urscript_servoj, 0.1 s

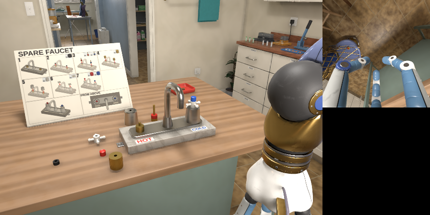R joints -37 40 -6 92 6 48 60, 488 281 933, 1 1 -100, 86 -51 0, 34, tips 0 -25 147, 22 12 147, -21 12 147. Torso joints 580. Base. Camera 551 599 1290, 31 -86 -41, -94 -34 -1
servoj([-0.6487, 0.7041, -0.1014, 1.6007, 0.0966, 0.8324, 1.0396])
rq_move(194)
set_thumb([0.000, -0.025, 0.147])
set_index([0.022, 0.012, 0.147])
set_middle([-0.021, 0.012, 0.147])
set_torso([0.580])
set_base([0.000, 0.000, 0.0000])

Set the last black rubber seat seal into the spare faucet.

set_base([0.040, 0.052, -0.0960])
